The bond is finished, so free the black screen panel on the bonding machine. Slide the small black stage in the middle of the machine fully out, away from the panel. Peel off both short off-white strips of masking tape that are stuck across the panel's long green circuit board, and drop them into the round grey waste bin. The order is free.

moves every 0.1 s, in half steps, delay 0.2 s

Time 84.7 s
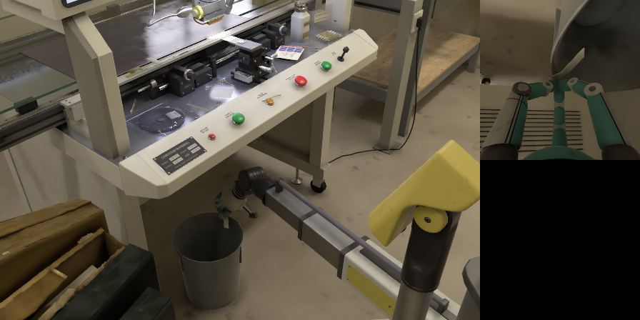C536 R479790572455583532416474452000t500491643i505502642m494502642e521739531

R518500503
R518500503
R518500503
R518500503m500501501
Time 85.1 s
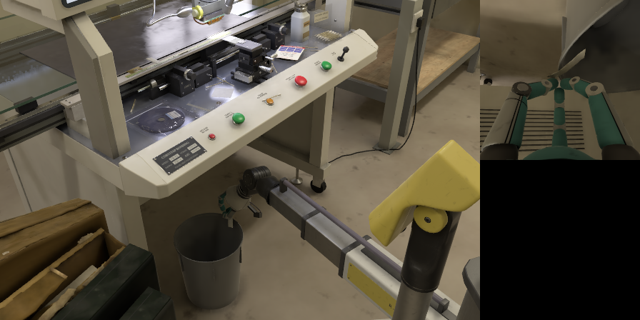C536 R483790573455583532416474452009t500487646i511505645m489505645e524739532

R514500502i499500500
R508500501i499500500m501500500
hold
Rt500501501i499500500m501500500
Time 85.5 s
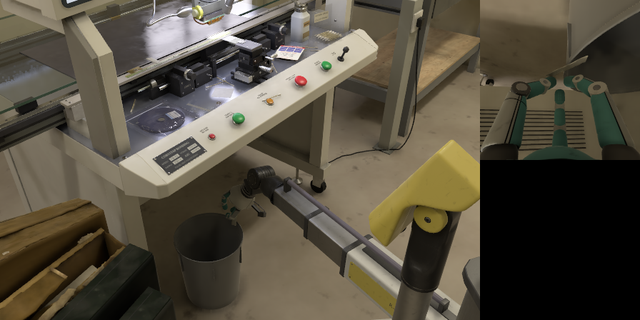C536 R486790573455583532416474452016t500485647i514507647m486508647e527739532

hold
Rt500501500
hold
hold
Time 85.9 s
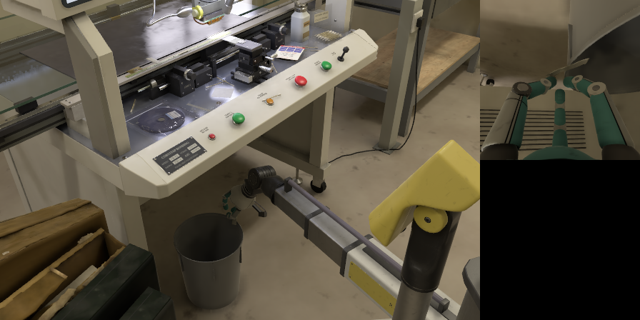C536 R487790573455583532416474452014t500485647i513507647m487508647e527739532

hold
hold
R498502500
R498502498500498498500
